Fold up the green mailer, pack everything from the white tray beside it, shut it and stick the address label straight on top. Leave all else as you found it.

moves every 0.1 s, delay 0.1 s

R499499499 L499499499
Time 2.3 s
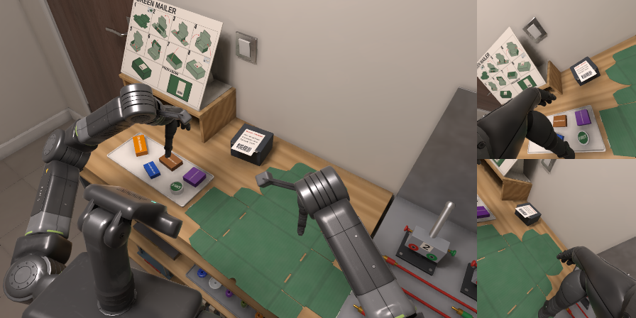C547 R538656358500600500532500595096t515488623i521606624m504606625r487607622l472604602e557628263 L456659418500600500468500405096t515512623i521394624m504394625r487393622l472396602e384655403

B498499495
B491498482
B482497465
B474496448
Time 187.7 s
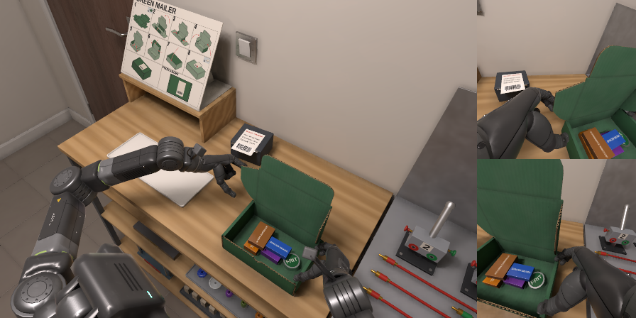C547 R545697344460586532566502575088t519494624i524596625m506597625r490540566l479539560e565658232 L500686398557571458440500420052t515487624i524420625m506420625r490460566l479461559e384681393

Rt486509500
Rt486509500
Rt485510500
Rt485510500 L498500498
Rt484510500 L493500492
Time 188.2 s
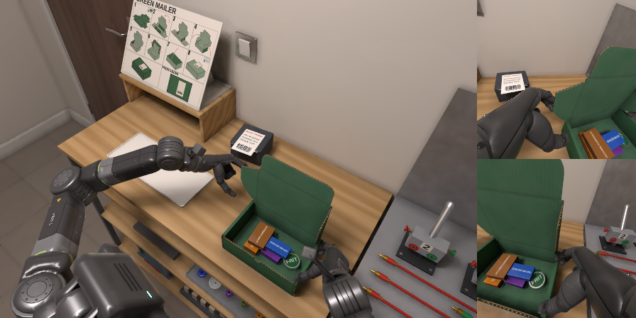C547 R544696344460586532566502575087t518495624i523597626m506597625r490540566l479539560e564657232 L500686398557571458440500420052t515487624i524420625m506420625r490460566l479461559e384681393

Rt484511500 L489500486500499500500
Ri497501499 L488501482500496500500
Rt483511500 L490502479500493500500
Rt483512499 L493504476500491501500
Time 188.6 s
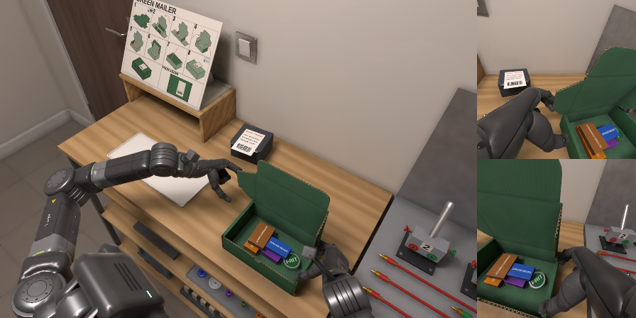C547 R544696344460586532566503575087t517495624i523597625m506597625r490540566l479539560e564657232 L496686393559570460443501418053t515487624i524418625m506420625r490460566l479461559e380681392

L497504475499489501500
L502503474499488501500i500504501m500500501
Rt483513499i498500500 L510501475500487500500i500505501
L517499476500485501500i500506500e534494507
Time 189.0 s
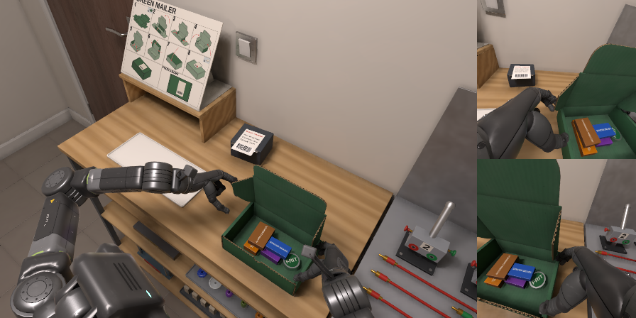C547 R544696344459586532566503575087t516495624i523598625m506597625r490540566l479539560e564657233 L494687385564571469456500410054t515487624i524416626m506419625r490460566l479461559e380681392

L524496479500483500500i500506500e547491507
Rt483513500i499499501e500502501 L530494483500480500500e556489506
Rt483514500 L534494488500480500500i500505500
L535496493500482501500
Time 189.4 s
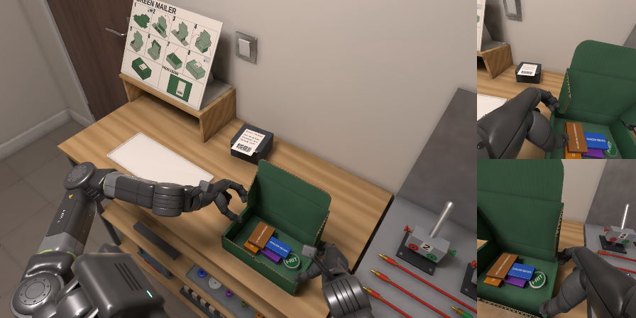C547 R544696344460586532566504575087t516495624i523598625m506597625r490540566l479539560e564657233 L503685378569570485478500402052t515487624i523420626m506419626r490460566l479461559e394679394

Rt482514499i499499500 L534498498500486501500
Ri499498500 L530500504500490500500i501501500
Rt482514499 L526501509500494500500i501499500
Rt482515499 L520503511i502497500
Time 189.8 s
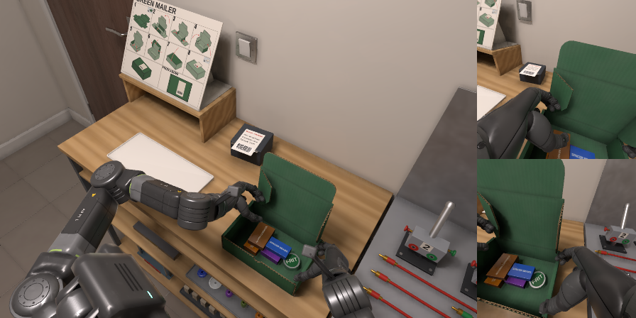C547 R544696344459586532566504575087t516496624i523598625m506597625r490540566l479539560e564656233 L514685379571571497496500400050t515487624i523424625m506419626r490460566l479461559e414676393

L514503510i501496500
Ri499497501 L508502507i501496500
L497501500500502500500i501496500
Rt481515498 L481499490500506500500i501495500m500500499e480499504
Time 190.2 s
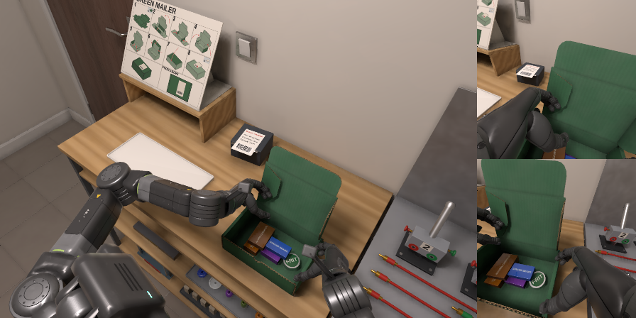C547 R544696344459586532566504575087t516496624i524598625m506597625r490540566l479539560e564656233 L518685382571571498497500400051t515487624i524423625m506419626r490460566l479461559e418676392

Rt481516498i499496500 L466499487500511500500i501495500e461501507
L459500494500515500500e445504507
L461503506499518500500i500497500e436507504
L465503517499519501500
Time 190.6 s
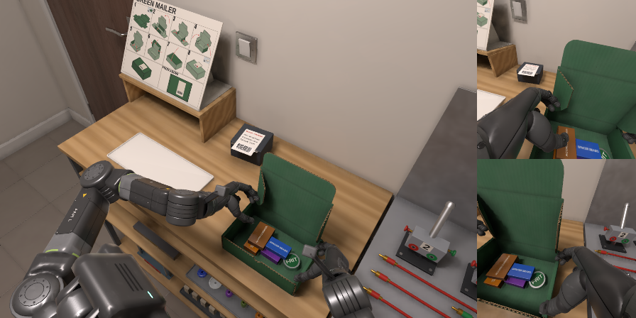C547 R544696344459586532567504575087t516495624i524598625m506597625r490540566l479539560e564656233 L506685378570571488483501401053t515487624i525419625m506419625r490460566l479461559e406677394

Rt481517499i498495501 L474502518500516501500i499501500
Rt480517499 L486500511500509500500
Rt480518499i498495502 Li499502500
Ri499494502
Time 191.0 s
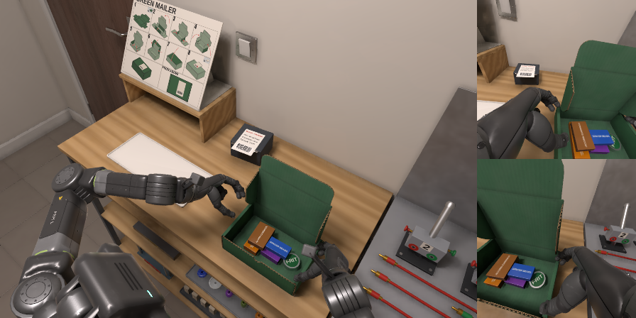C547 R544696344459586531566504575087t515495624i523598625m506597625r490540566l479539560e564657233 L497686382567571476466500406053t515487624i524419625m506419625r490460566l479461559e386679393

L502500501
hold
Rt481518499i499494501
R501518499 L501497503501501501500t500497500i500503500m500502500
R501511499500499499500t481519498 L500481513504503503500t500492500i500508500m500508500
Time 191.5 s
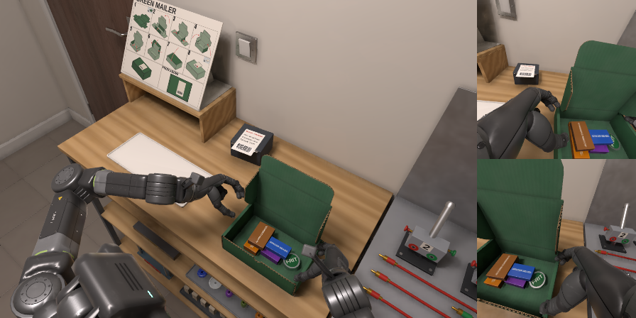C547 R544696344459586532567504574087t515495624i524598626m506597625r490540566l479539560e564657233 L497686382567571476466500406052t515487624i523419625m506419625r490460566l479461559e386679393

R500503499500500500500 L499462524508506506500t500488500i500512500m500511500
R501499499500499499500i498493500 L504448529511509508500t500489500i500512500m500511500
R502497499500498498500t484517499m501500500 L511443527513511510500t500497500i500501500m500503500
R503499498501497497500t490511499i500502499 L519444523515511510500t501494499i500503499m500503499r500500499l500500499e534462499
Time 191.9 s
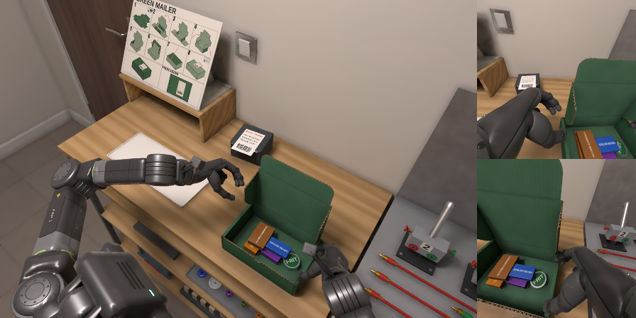C547 R544695344458585531567506574078t508503624i523592626m505597625r490540566l479539560e564656233 L497675390560577478460506409031t515476624i524431625m506430625r490460566l479461559e388673394

R503502498501497497500t492507499i501505499 L524447518515511510500t500501500i500502500m500501500r500500501l500501500
R503507498t498502500i502505500 L531455508513510509500t500498500i500504500m500504500
R502512498t500499500i501503500 L537466497510508507500t500498501m500503501r500500501l500500501
R501518498500499499500t501497500 L542481484t501491498i500503499m500503499r500500499l500499499
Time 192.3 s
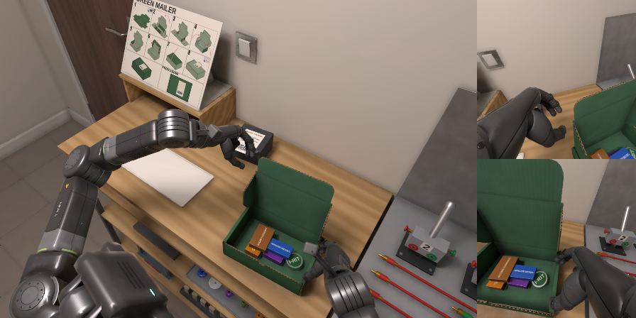C547 R545694344459586530565504576073t504508624i523595625m506597625r490540566l479539560e564656233 L505655397547587485445515418026t515474624i524434625m506433625r490460566l479461559e402659393

R500523498t498496499 L542493475503501501500t500499500i500501500m500501500r500500499l500499500
R498523499t499494500 L542500470t500495499i500502500m500502500e539489488
Rt499493500 L539501471t500496499i500502500m500503500r500500498l501500499e535489487
Rt498491499 L526500481t500493498i500503499m500504499r500500497l501500498e523494491
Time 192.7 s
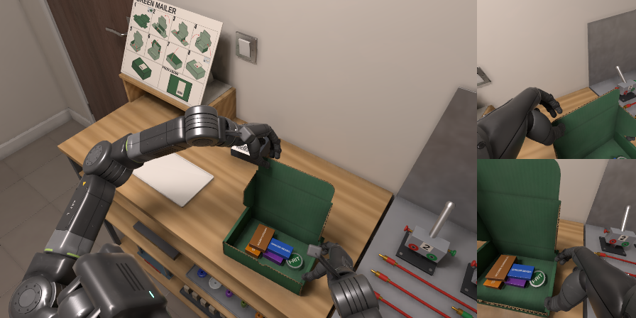C547 R546695343459586530564504577076t512506625i524597625m506597625r490540566l479539560e564657232 L521650389543590488441517421019t515469624i524436625m506435625r490460566l478460559e419653389

Rt497491499e501504499 L510500492t500504501i500499500m500499500r500500501l500500501
Rt496494499 Li500498501m500497501
Rt495496499 Lt499507502
Rt495496499i498496501 Lt500502501
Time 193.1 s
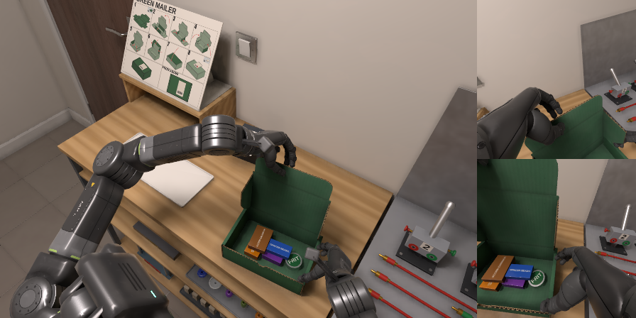C547 R546697344460586532565502576085t516498625i525600625m507597625r490540566l479539560e564657232 L528650384543589488442517421018t515469624i524436625m506437625r490460565l479461559e425651386

Ri497496501
Ri497495501
Rt495496498 L499500500
Ri497495501 L499501500
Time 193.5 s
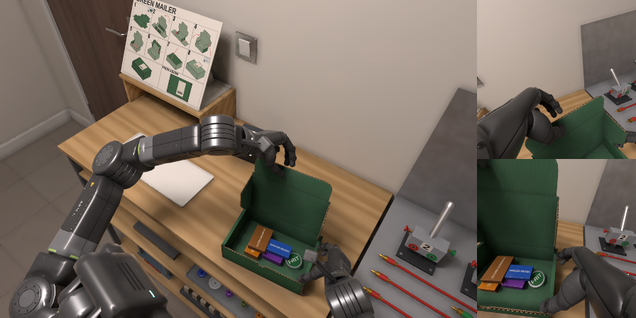C547 R546698344461586533565500576086t516497625i525599625m507597625r490540566l479539560e564658231 L528650384543589488442517421021t515472625i524436626m506435625r490460566l478461560e425651386

Rt494496498
Rt494496499i496494501
hold
hold
R498506499498499501500i496494502 L495499499500494500500
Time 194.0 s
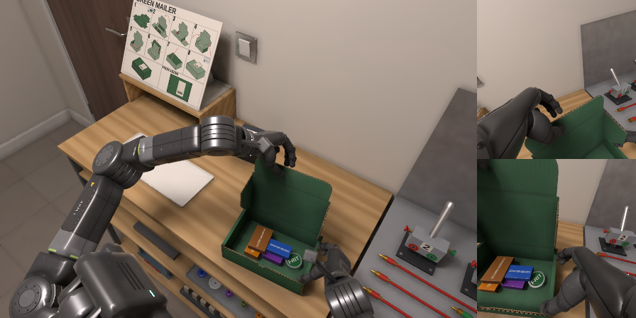C547 R546698344461586533565500576086t515496624i524598625m507597625r490540566l479539560e564658231 L527651384543589488442517421021t515471625i524436626m506435625r490460566l478461560e425651386

R500501499499500500500i496493502 L492499498500489500500
R500496499499500500500 L491499497500488500500
R499492499 L493499497500491500500
R500490501498495501500i499496500
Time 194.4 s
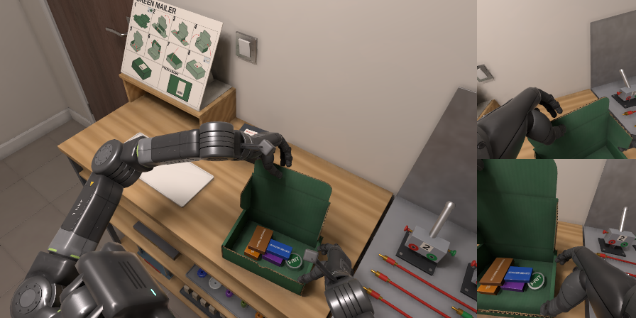C547 R546697344461586534565500576087t513494624i521594626m507597625r490540566l479539560e564658231 L525651384544589493452517414021t515471625i524436626m506435625r490460566l478461560e424649386

R502491503498491501500t498500500i501500499 L497499498500498500500
R505496504497488501500t503502501i503504499
R504500504497488500500t504503501i503505499
R503501503498492500500t504503501
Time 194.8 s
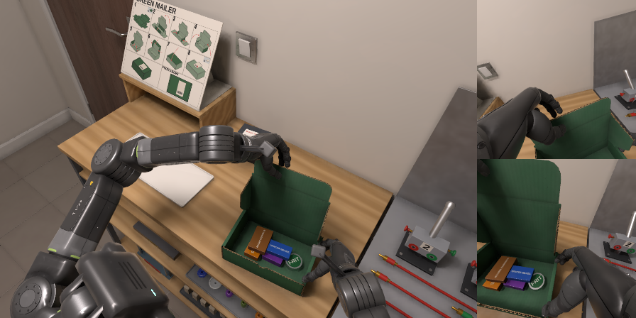C547 R548694345457586526556503583086t512495624i523594626m507597625r490540566l479539560e564657232 L525650384545589494454517413021t515471625i524436626m506435625r490460566l478461560e424649386

hold
Ri500501500
hold
hold
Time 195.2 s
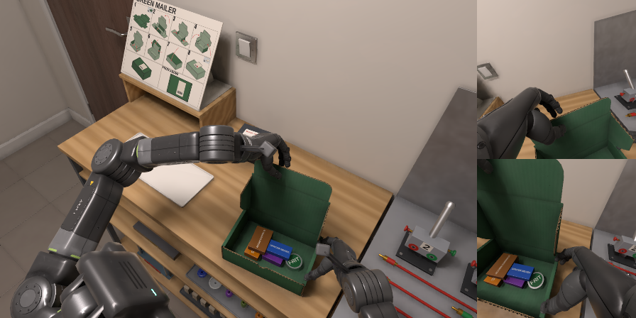C547 R548695345456587523552504585085t514497625i524597625m507597625r490540566l479539560e565658234 L525650384545589494454517413021t515471625i524436626m506435625r490460566l478461560e424649386

hold
hold
R498500500 L498500500
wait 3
R499501500500499500500 L497499498
R500503499 L497499497500499500500
R500506499 L497499497
R499508499
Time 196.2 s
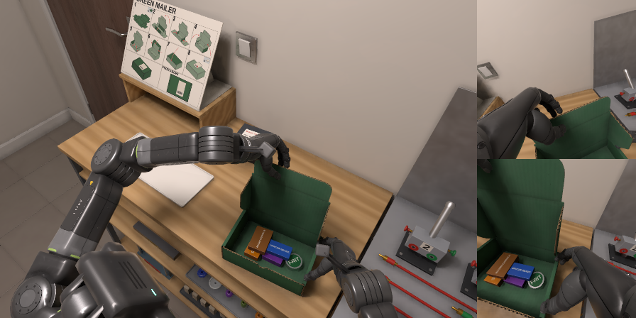C547 R548696345456587523551504586085t514497625i524597625m507597625r490540566l479539560e565658234 L524651383545589494455517413021t515471625i524436626m506435625r490460566l478461560e424649386

R498512500
R498516500e501504501
R497517500e501503500
Re500501501
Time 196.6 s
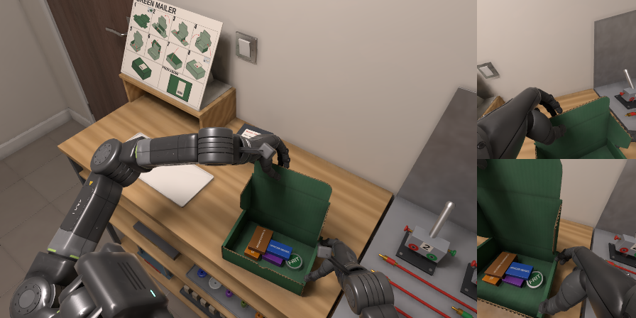C547 R549697345455586523551504586087t518495624i524597625m507597625r490540566l479539560e565659234 L524650382545589495455517412021t515471625i524436626m506435625r490460566l478461560e424648386

Rt495502500
Rt493503500
hold
Rt492504500i498500500
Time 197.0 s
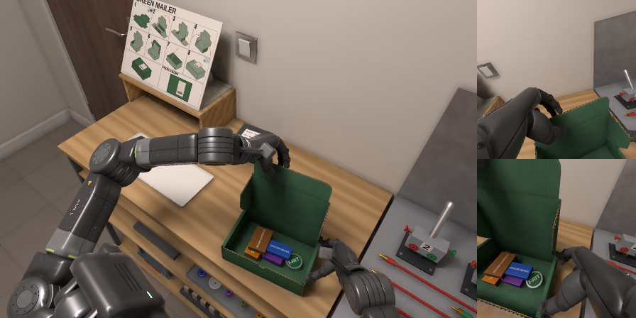C547 R549697345455586524551503586087t519495624i525597625m507597625r490540566l479539560e565658234 L524651382545589495455517412021t515471625i524436626m506435625r490460566l478461560e424648386

Rt491504500
Rt491505500 L499497501
Rt490505500
Rt490506500i499501500
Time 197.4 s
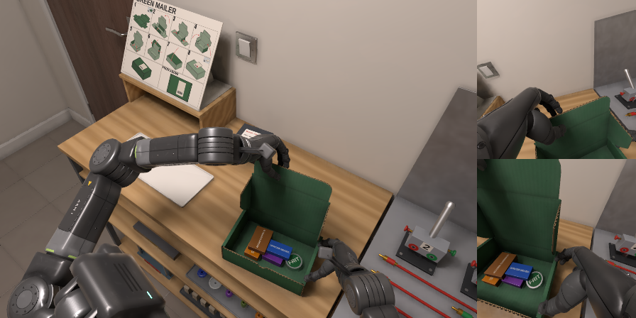C547 R549697345455586524551503586088t518494624i524597625m507597625r490540566l479539560e565658234 L524651383544589495455517412021t515471625i524436626m506435625r490460566l478461560e424648386

hold
Rt489507500i499501500
hold
Rt488507501 Lt500494500i500506500m500505500
R495516500t488508501
L499499501t500494500i500506500m500505500
Rt488508500 Lt500494500i500506500m500505500
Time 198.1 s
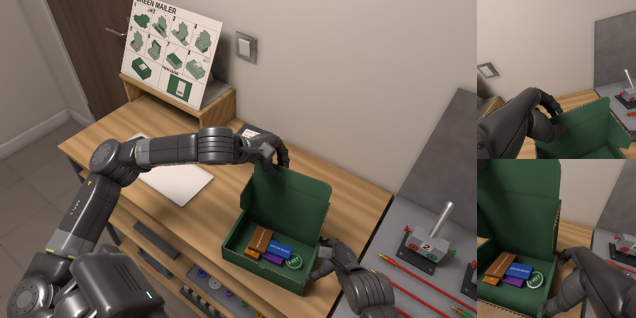C547 R549697345454586524552504586087t517495624i523597625m507597625r490540566l479539560e565658234 L524650383544589495455517412013t515467625i524440626m506439625r490460566l478461560e424648385

R495517500t488508500 Lt500495500i500506500m500505500
Lt500495500i500506500m500505500
Rt487509500 L499499501t500496500i500505500m500505500
Lt500497499i500503499m500503500
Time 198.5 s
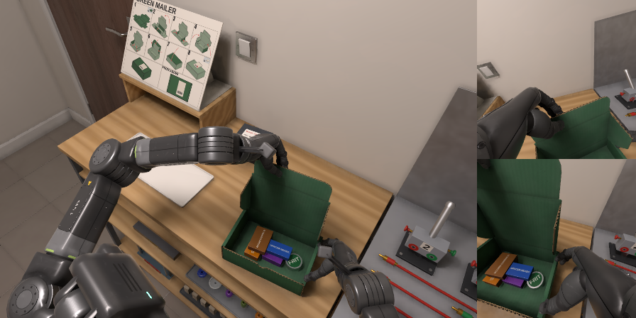C547 R549697345454586524552504585087t516495624i523597625m507597625r490540566l479539560e565658234 L524650383544589495455517412002t515462625i524446626m506445625r490460566l478461560e424648385

L497500497504500498500t501486495i498508497m500504497r500500499l501500499
Ri501500500 L494500490510500494500t502475489i496513494m499508494r500500497l501500497
Rt487510499 L491501486516500491500t504467484i495517492m499512492
L492501487519500490500t503469485r500500497
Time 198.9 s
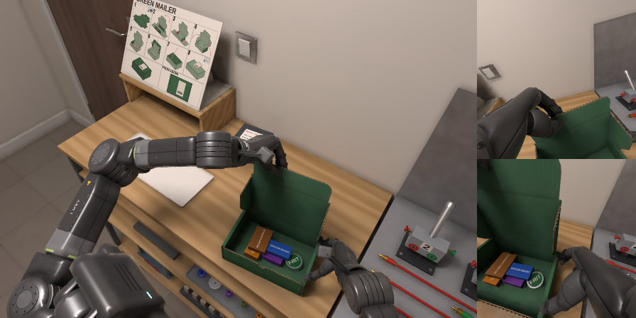C547 R549697345454586524552504585087t516495624i523597625m507597625r490540566l479539560e565658234 L524650382547588499456523413000t516460625i524447626m506447624r490460565l479460559e423648386

L493501491519500490500i497518492r500500497l500500498
L496502495519501490500l500500498
Ri501499500 L497503499518501490500i500519491r500500497l500500498
Rt487511500 L499504502519500490500r500500497l501499498
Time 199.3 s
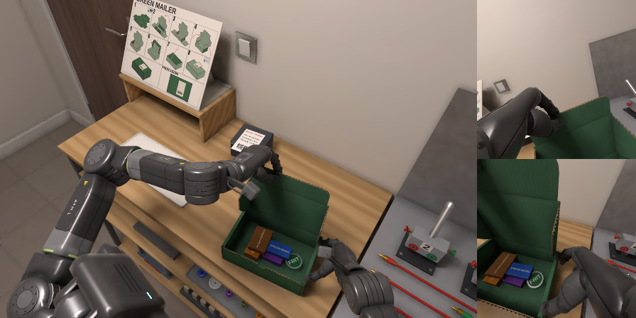C547 R549697345454586524552504585087t515496624i523598625m507597625r490540566l479539560e565658234 L522651378558579520460549423000t515459624i516446626m506448624r490460561l479460556e419651388

L500505503519499490500e496508504
Ri501498500 L502506504519500490500t501471486m499512494r500499497l500499498e498509503
L502509505519500490500e497512504
Ri501498501 L502511504519500490500
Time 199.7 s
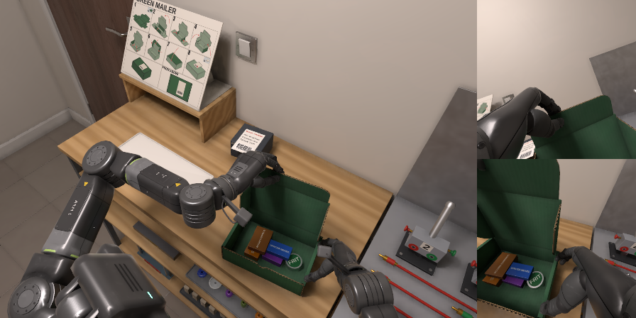C547 R549697345454586523552504585087t515496624i523598625m507597625r490540566l479539560e565659235 L522651379567564538468571437000t518459624i523444626m507447624r491460558l479459553e417654389

Rt488511500i501497501 L502516502519500490500t498472486i497520492r499499499l500499498
L502521501519500490500
Rt488511500i501497501 L501526502519500491500e502524504
Ri501496501 L501529504519500491500i500521490m497514492r500498499e502524503
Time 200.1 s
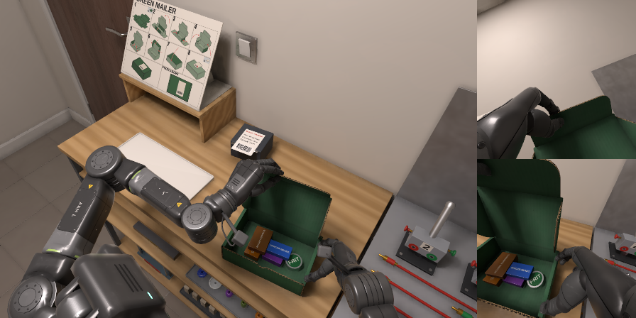C547 R549697345454586523552505585087t515496624i524598625m507597625r490540566l479539560e565659235 L522654380574543551478588457000t516458624i518445626m508447625r490458557l478458551e417660391

L502529505519500491500e503525502
Rt487512501 L503529507518500490500e504526501
Ri501496501 L503527506517500491500t499472486i496516493m502512493e505524500
Ri501496501 L503523505516500492500i495514494e505520500
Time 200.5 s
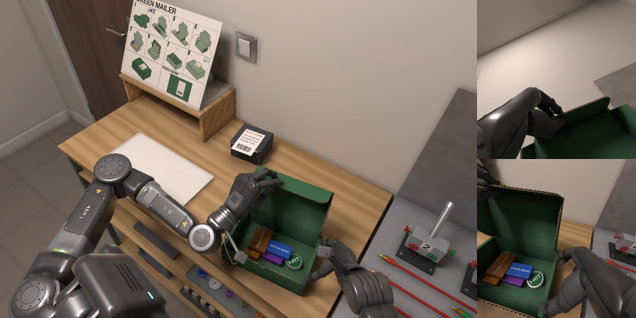C547 R549697345454586523552504585087t515496624i524598625m507597625r490540566l479539560e565659234 L523662381578519559490598481000t517459624i525448626m502447625r490457556l478458551e417669392

Ri501496501 L501513500508500496500e504511500
Rt496505500m500498500 L498500495496500503500i497516493m498514492e501498500
Rt500508501i500495501m500495500r500500498l500501498 L495489489485500508500e499487500
Rt500514502i500493501m500493500r500500497l501500497 L493484485481500511500e500482499
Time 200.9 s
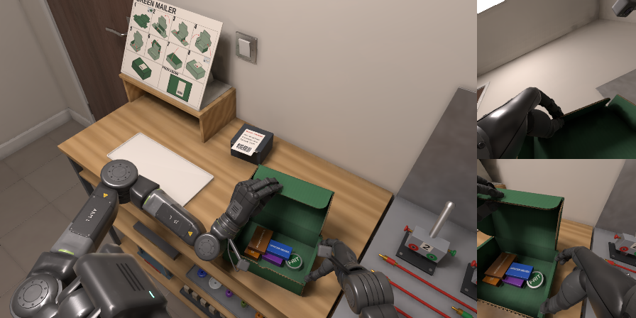C547 R549697345455586524552504585086t515496625i524597626m507597625r490540566l479539560e565659234 L523666381579507561497600492000t516459624i524447626m509446625r490457556l478458551e418673392

Rt500515502i499493501l501500497 L493485484480500511500i494512495e502481498
Rt499512501i499494500m500499500r500500497l501500497 L494485486480500511500i494510496
Rt499509501i499496501m500502501r500500497 L495487488481500511500
Rt498507500i499497500m500503500l500500498 L494488489481500511500i496514494
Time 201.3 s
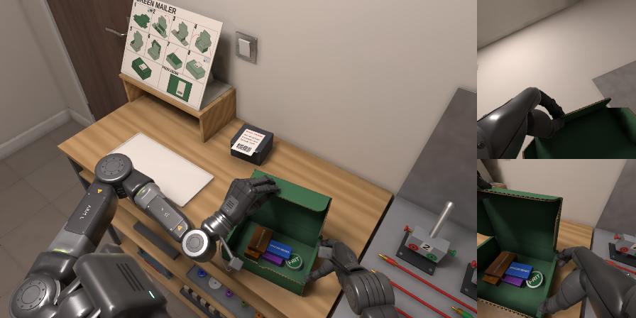C547 R549697345455586523551504586083t517496625i525597625m506591625r490540563l479539556e565659234 L520661375577531556485594468000t516459624i525448626m509447624r490457556l478458551e418667392

Rt498506501m500503500r500501497l500501498 L495491490484501510500
Rt498505500i499498500r500501498l500501499 Le502490498
Rt498504501m500502500r500501500l500501501 Lt500470485i495512495
Ri499499501m500502500r500500502l500500502 L500500500499500501500
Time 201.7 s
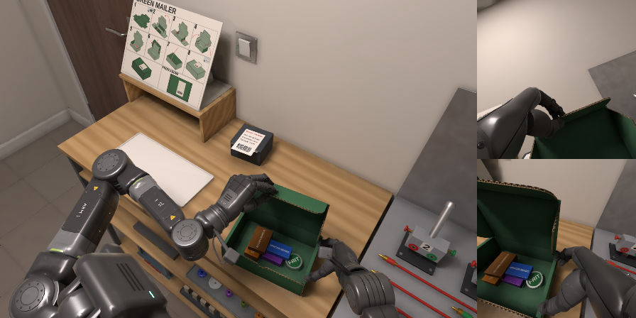C547 R549697345455586524551503586086t517495624i524597625m507594625r490541560l479540554e565659234 L518658371572550548475584451000t516460624i526448626m509447624r490457556l478458551e419662391

Rt498504501r500500503l500499503
hold
Rr500500502
Rt498507501i499498500m500499500 L501500500t500477490i496509496m497511495
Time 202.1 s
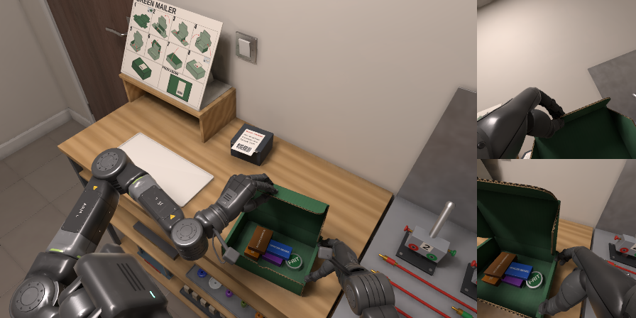C547 R549697345455586524551503586087t517495624i524596626m507596625r490541563l478539557e565659234 L518658371572550548475583451000t517460624i526448626m509447624r490457556l478458551e419661391

Rt498508501r500500499l501501499 L503499499500498502500t500492498i498503499m499503499
Rm500498500r500500497l500501498 L504498497501496503500t500501500i500499500m500499500
Rt498507501m500499500 L504495492499494505500t500501500i501499500
Rt498505501m500501500l500500499 L502493488496494507500t501501500i501498500m500498500
Ri499499501r500500501l501500500 L500490486492494510500t501501500i500498500m500498500
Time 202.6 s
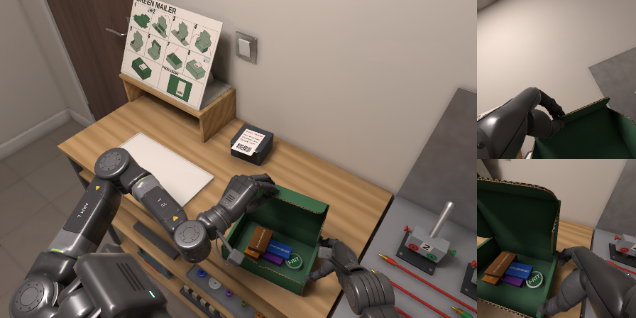C547 R549697345455586524551503586086t517495624i524597625m507594625r490541561l478540555e565659234 L518657370568552551474583450001t515462625i526447626m509446625r490457556l478458551e423660389

Rt498504501l501499501 L499488487489494512500t501505500i500492500m500494500r500501501l500501501e520480487
Ri499499500r500500502l500499502 L499488491488495511500t500510499i499487500m499489500r500501502e516481488
Rt498506501m500499500 L501488495490496510500t499515499i499485499m499485500r500502506l501502505
Rt498510501i499496500m500497500r500500499l500501500 L502490499491497508500t499517500i499484500m499483501r500501504l500501504
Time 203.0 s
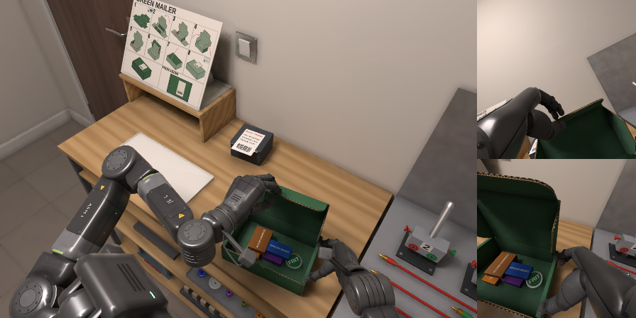C547 R549697345455586524551503586086t518495624i525597626m507596625r490541562l479539556e565659234 L519653365557567548468572438013t517467625i526439626m509439625r490458557l478459551e430653385

Rr500500497l501501498 L502489501492498508500t499514500i499487500m499486501r500501506l501502504
Rt498508501i499497501m500499500 L503489503492498507500m499492500r500501505l501502503
Rt497507501i499498501m500501500r499501498l500500498 L505489506492498507500m499497500l501501503
Rt497505501m500502500r499500500 L506490508492498508500
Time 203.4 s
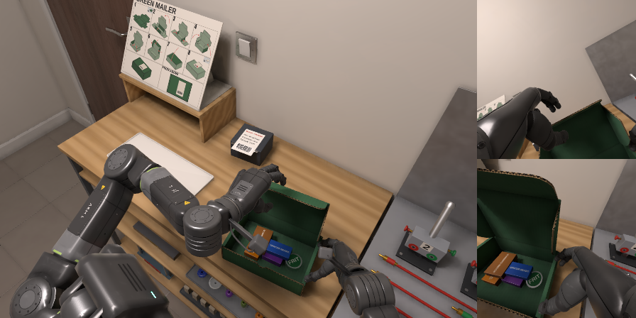C547 R549697345455586524551503586085t518495624i525597625m507593625r490541560l479540555e565659234 L519650365548577542463561430047t515484625i524422626m507421625r490459564l479461557e434649382

Ri499499500m500502500r500500501l500500501 L507491508492498508500r500500501
Rt498504501m500502500r500500502 L507493509492498508500l500499501e505485491
Rr500500503l501499502e501504501 L507495510492498507500e501481491
L507496511493498507500e498479491
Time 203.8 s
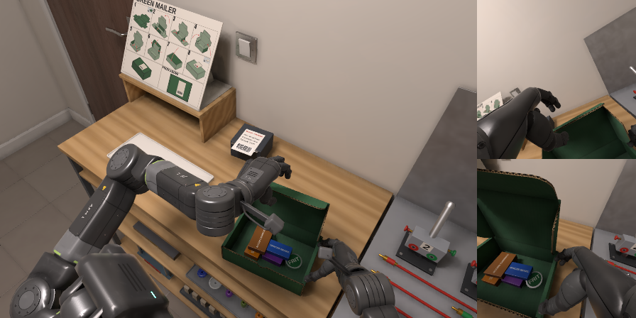C547 R549697345455586524551503586086t518495624i525596625m507595625r490541561l478540555e565659234 L522647367538586534459549423049t515485624i524421626m507421625r490460566l479461559e436646379

Rt498506500i499499500 L508497511493498508500e500481490
Rt498507501m500499500 L508498511492499508500e502482489
Ri499498501r500500499l500501499 L508502511492499508500e502486490
Rt498506501 L507504511492499507500e507492491
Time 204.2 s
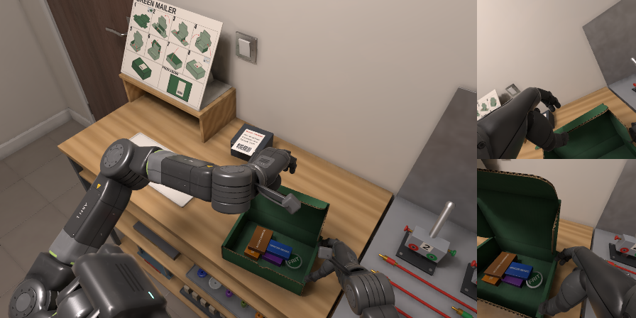C547 R549697345455586524551503586087t517495624i524597625m507596625r490541563l479539556e565659234 L525646371528592526457536417050t515486624i524421626m507421625r490460566l479461559e436638375

Rt498505501i499499501 L508503511492499508500e511495490
Rt497504501i499499500m500501500l500500501 L509506512491498510500
Rr500500501 L510509512490499512500
Rt498505501i499499500 L507508509492499509500
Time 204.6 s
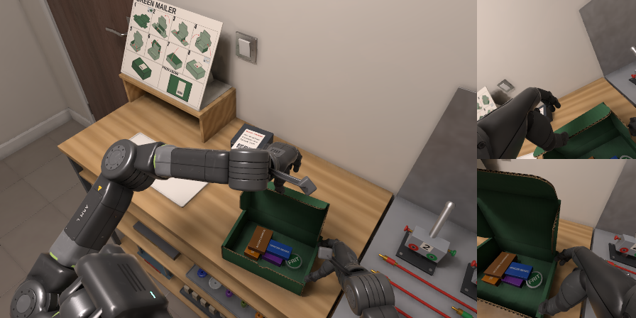C547 R549697345455586524551503586086t517495624i524596626m507595625r490541562l479540556e565659234 L528648374517597516455522413050t515486624i524421626m507421625r490460566l479461559e439636372

Rt498508501i499498500m500499500l501500500 L503504504
Rt498509501i499497500m500498500r500500498l501500498
Rr500500497
Rt498508501i499497501
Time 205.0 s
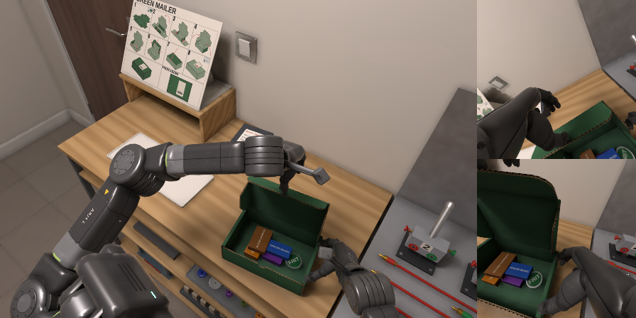C547 R549697345455586524551503586086t518495624i525597625m507595625r490541562l479540556e565659234 L530651376509599509454512412049t515485624i524421626m507421625r490460566l479461559e443637369

Rt498506501i499498501m500501500r500501499
hold
Rt497504501i499499500r500500501l500500501 L499501501
Rm500501500r500499502l500500502
Rr500499502
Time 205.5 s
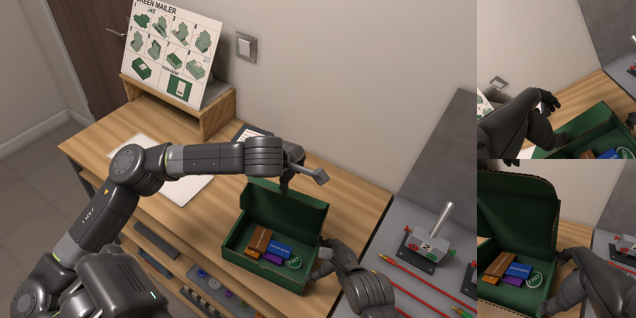C547 R549697345455586524551503586086t518495624i525597626m507595625r490541560l479540555e565659234 L530651376509599509454512412049t515485624i524421626m507421625r490460566l479461559e443637370

Rr500500502
Rt498506501
Ri499498501m500499500r499500500 Lt500501500
Rt498507501r500500499l500500499 L500502502497500502500
Rr500500498 L501505505491500505500
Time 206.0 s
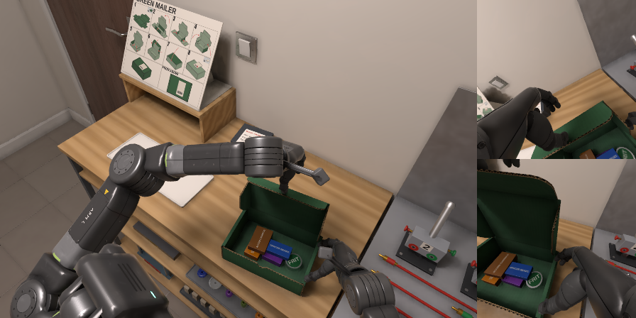C547 R549697345455586524551503586086t518495625i525597626m507595625r490541563l479540557e565659234 L530651376509599509454512412049t515485624i524421626m507421625r490460566l479461559e443637370

Rt498508501i499497500m500499500r500501498l500500498 L500510503489500506500
Rt498509501r500501498 L496515495
Rm500499500r500501498l500501498 L491518486e493505508
Rt497508501 L488520480e488500509
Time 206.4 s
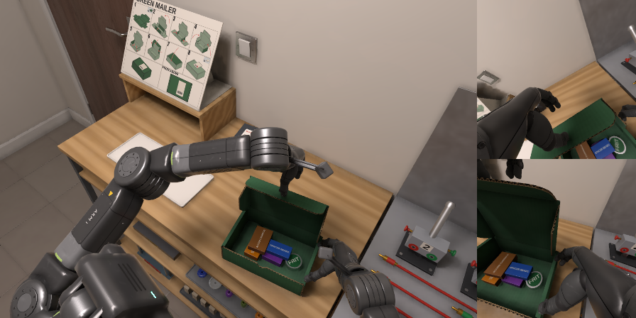C547 R549697345455586524551503586086t518495624i525597625m507594625r490542560l478540555e565659234 L529655375503600498454500411050t515486624i524421626m507421625r490460566l479461559e446638369

Rt497506501i499498501m500501500 L487522479e488499508
Rr500500501l501500501 L488523481t499500500
Rt498504501i499499501m500502500r500499502l501499502 L490523483
Ri499499500r500499503 L491521485e494500504
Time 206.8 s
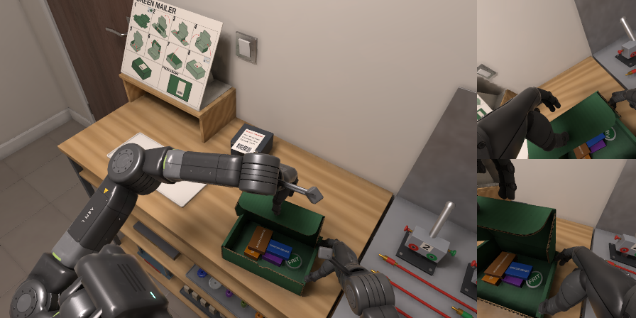C547 R549697345455586524551503586086t518495624i525597626m507595625r490542560l479541554e565659234 L525663367503600499454500411050t516486624i524421626m507421625r490460566l479461559e441639372

Rt498505501i499498500l500499502 L490522483501500499500e492496503
Rt498509501i499497500m500498500r499500500 L488523481505500497500
Rt498511501i499496501m500497500r500501498l500501498 L487526480509500495500
Rr500500497l501501498 L488528480513501493500
